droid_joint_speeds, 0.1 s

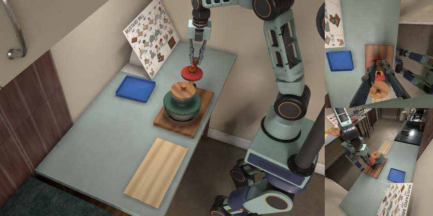R joints -5 21 -29 100 12 61 36, 479 -146 237, 1 1 -100, -91 -43 -1, 21. Torso joints 373. Base. Camera 12 888 1070, 37 -59 -72, -85 -53 0

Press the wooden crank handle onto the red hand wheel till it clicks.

[0.00, 0.00, 0.00, 0.00, 0.00, 0.00, 0.00, 1.00, 0.000, 0.000, 0.000, 0.00]
